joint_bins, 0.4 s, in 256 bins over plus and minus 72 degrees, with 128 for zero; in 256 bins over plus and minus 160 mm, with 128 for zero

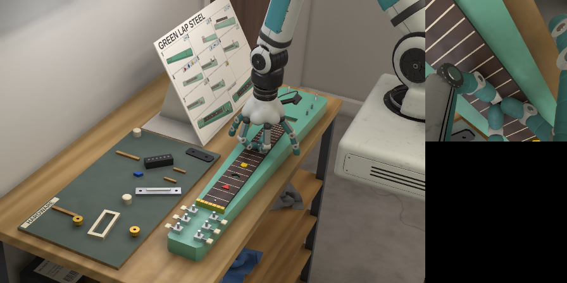R joints 17 40 127 1 12 -108, 431 -114 46, 1 0 -100, -1 100 0, 12, tips 0 -14 133, 89 -29 145, 8 11 133, -9 11 133, -89 -29 145. Torso joints 811. Base. Camera -56 1243 976, 35 -77 -54, -90 -44 4

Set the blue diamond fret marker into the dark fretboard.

126 125 128 128 132 128 29 128 126 128 142 124 120 129 130 128 127 130 128 115 124 120 128 128 128 128
